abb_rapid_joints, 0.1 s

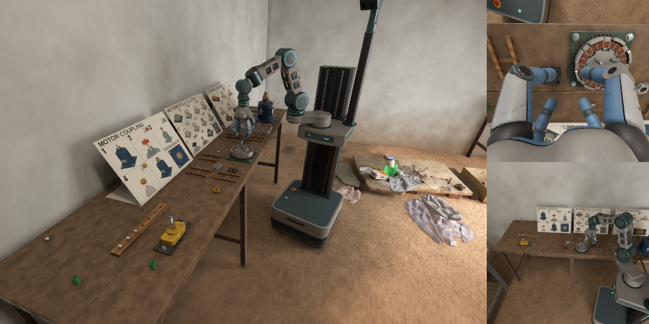R joints 51 -22 16 108 0 56 0, 485 -306 110, 1 0 -100, 88 -48 1, 65, tips 0 -40 157, 43 0 158, 0 44 158, -44 0 158. Torso joints 567. Base. Camera 1525 419 617, -72 -50 -49, -57 82 -1
MoveAbsJ [51.0,-22.1,15.7,108.2,0.0,55.6,0.0], vmax, fine, tool0;
g_MoveTo 65.0;
Set_thumb [0.0,-40.2,157.4];
Set_index [43.2,0.0,157.6];
Set_middle [0.0,43.8,157.6];
Set_ring [-43.7,0.0,157.8];
Set_torso [566.5];
Set_base [0.0,0.0,0.0];

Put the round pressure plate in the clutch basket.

MoveAbsJ [55.8,-21.4,11.7,113.2,0.1,54.9,-5.6], vmax, fine, tool0;
g_MoveTo 44.3;
Set_thumb [0.0,-29.2,157.4];
Set_index [31.2,0.0,157.6];
Set_middle [0.0,31.8,157.6];
Set_ring [-30.7,0.0,157.8];
